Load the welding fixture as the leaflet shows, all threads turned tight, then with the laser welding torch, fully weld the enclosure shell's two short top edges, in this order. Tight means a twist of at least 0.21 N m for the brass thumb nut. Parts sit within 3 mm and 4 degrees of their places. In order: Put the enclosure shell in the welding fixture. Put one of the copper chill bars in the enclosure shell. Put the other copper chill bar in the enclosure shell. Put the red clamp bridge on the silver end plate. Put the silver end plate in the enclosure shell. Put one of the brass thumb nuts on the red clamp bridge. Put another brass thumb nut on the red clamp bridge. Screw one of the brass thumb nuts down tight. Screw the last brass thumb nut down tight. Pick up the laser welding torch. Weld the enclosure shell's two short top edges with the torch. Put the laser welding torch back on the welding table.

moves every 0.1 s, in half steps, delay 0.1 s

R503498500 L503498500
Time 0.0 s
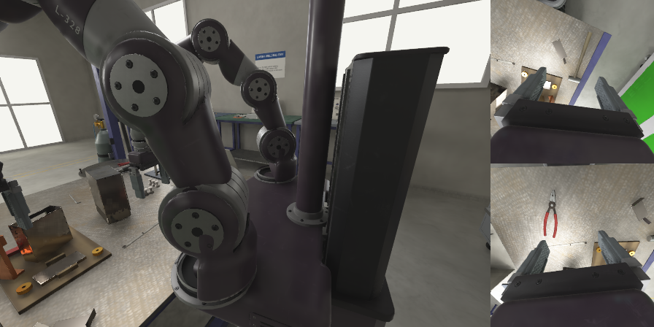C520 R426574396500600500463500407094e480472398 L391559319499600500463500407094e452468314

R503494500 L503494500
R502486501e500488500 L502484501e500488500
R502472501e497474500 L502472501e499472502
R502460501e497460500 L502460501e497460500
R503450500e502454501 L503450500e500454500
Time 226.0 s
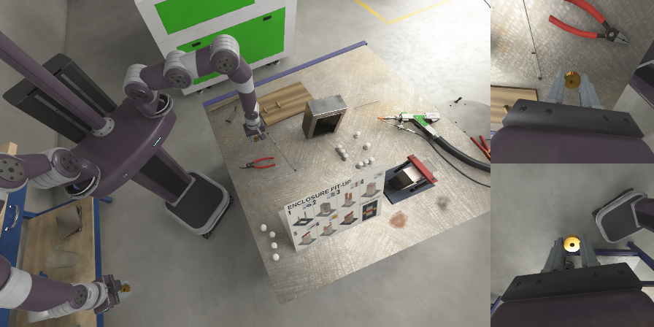C563 R368703226500600500446500584029e360582252 L487729391501600500404501473029e473604393

L453478397500528502500
L453478397500530502500
L451478397500530500500
L451478399500530500500
L453478399500530500500
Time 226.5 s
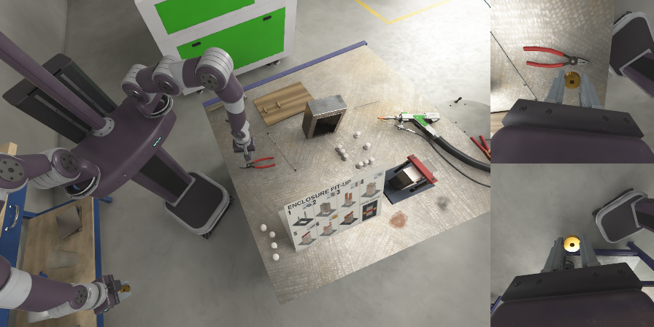C563 R368703226500600500446500584029e360582252 L474723361501600500400501501029e466596365

L455478397500530502500
L458476396500528500500
L457476398500528500500
L457476398500530500500
L458478396500530500500
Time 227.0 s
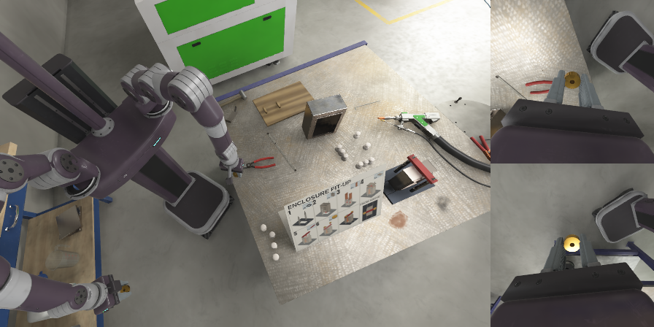C563 R368703226500600500446500584029e360582252 L462717335500600500404500526029e453591344

L456478395500530500500
L455476397500530502500
L455476397498530502500
L455478397498528502500
L455478397498528502500
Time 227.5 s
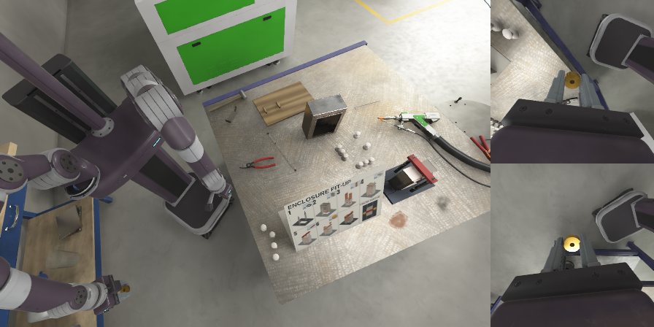C563 R368703226500600500446500584029e360582252 L452712311500600500412500548029e440589332

L453476397498530500500
L453476397498530500500
L455478397498530502500
L457478400498528502500
L461480408498526500500
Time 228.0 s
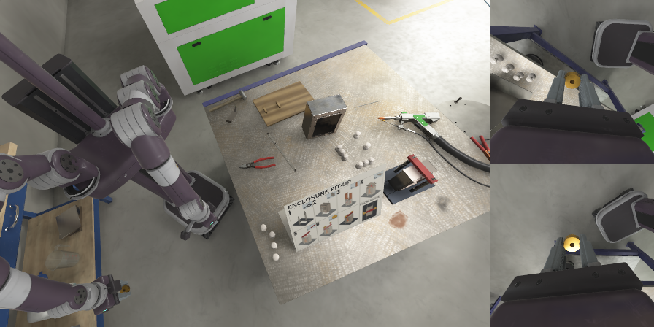C563 R368703226500600500446500584029e360582252 L439706281500600500429500571029e424593321

L464482422498522500500
L475486445498516500500
L484490467500510502500
L493494486
L496496498498502500500
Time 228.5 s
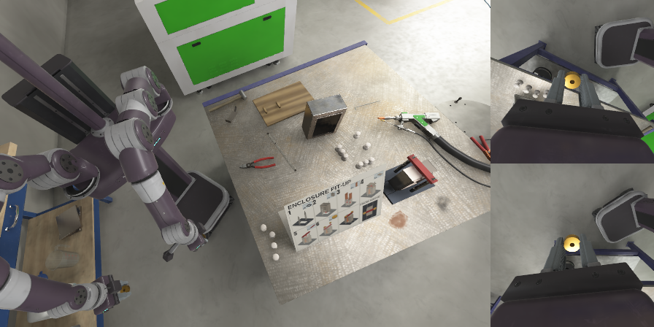C563 R368703226500600500446500584029e360582252 L434703268500600500439499579029e419598317

L500498502
hold
hold
hold
L500498504
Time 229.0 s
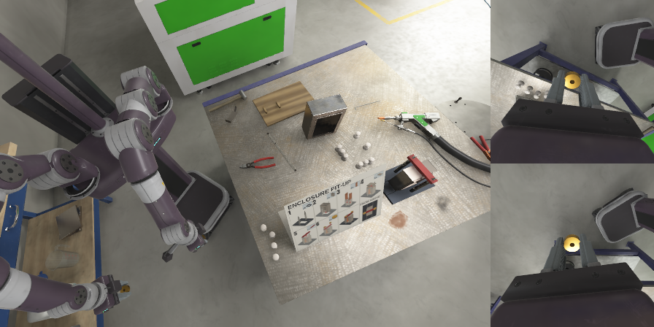C563 R368703226500600500446500584029e360582252 L434704268500600500439500579029e419598317

L500498506
hold
hold
hold
B501498502
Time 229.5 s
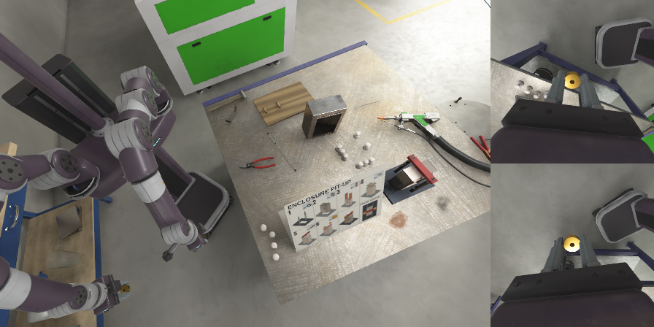C563 R368703226500600500446500584029e360582252 L434704268500600500439500579029e419598317

B506492508
B512484517
B519476526
B526468534
B532461542
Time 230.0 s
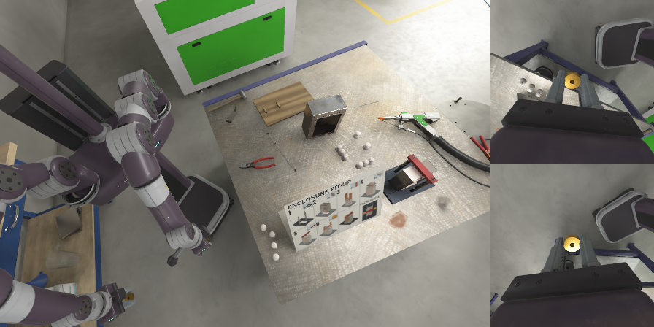C563 R378703215500600500440500580029e368582241 L441703263500600499434501575029e423598310

B536455548
B540451553
B543448557
B545446559
B545446559
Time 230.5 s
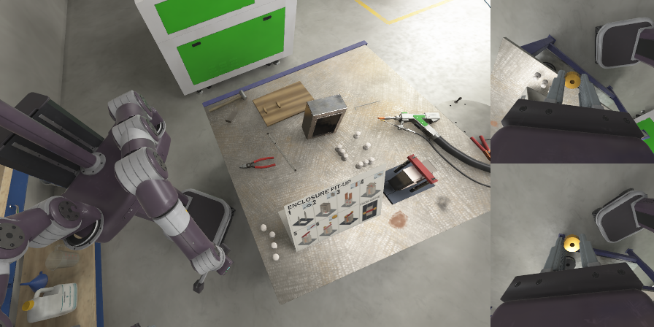C563 R411703189500600500426500567029e396582213 L463704248500600500421500561029e436598291

B545447559
B543449556
L498496504500500500500 B539452552
L498496504 B535457547
B530463541
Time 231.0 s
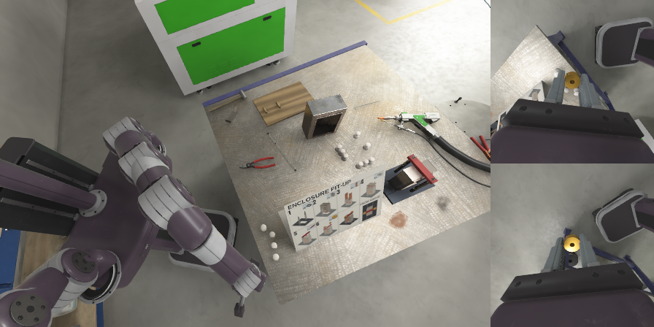C563 R445703171500600500415500553029e423581194 L486704238500600500411500546029e449598277

B524470533
B517477524
B511486515
B505493507
B502493506
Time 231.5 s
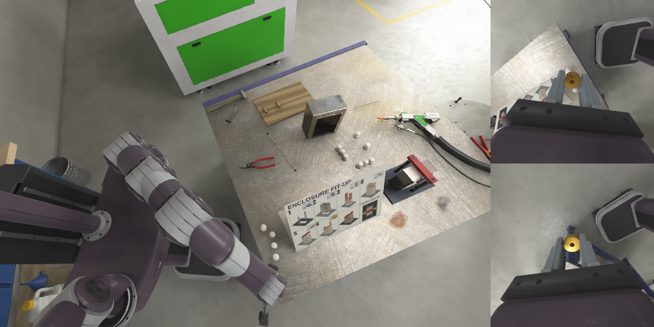C563 R464703165500600500410500544029e442581184 L498704235500600500407500537029e460597270

B504486512
B507476521
B511466530
B514457537
B517449544
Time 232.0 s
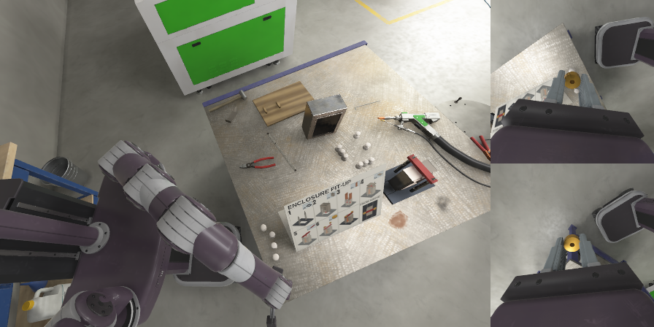C563 R476703158500600500407500537029e454582175 L504703231500600500404500529029e464598262

B518444549
B520440554
B522437556
B523435557
B522436556
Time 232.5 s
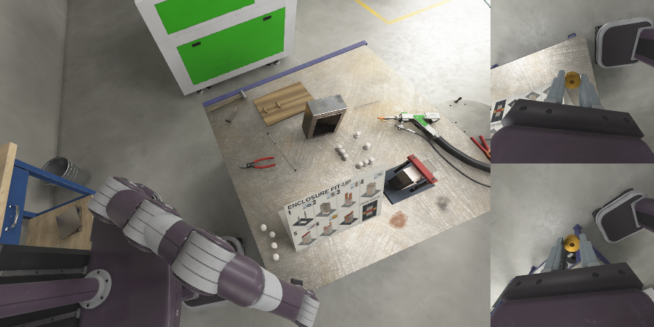C563 R507703147500600500402500518029e482582159 L521703224500600500401500510029e475598246

B521439554
B519442551
B518447547
B515455540
B512463533
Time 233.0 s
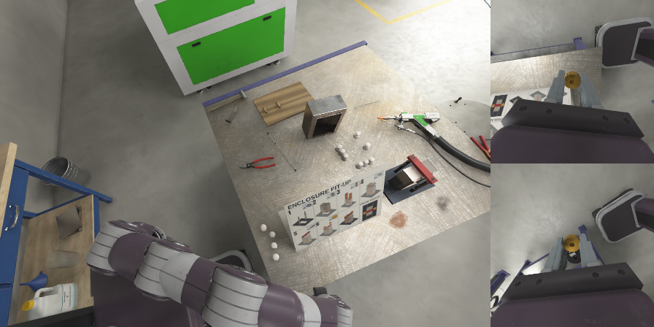C563 R537703141500600500400500501029e510581149 L537704219500600500400500493029e488598234

B509472525
B506481516
B502491508
B500495505
B501491508
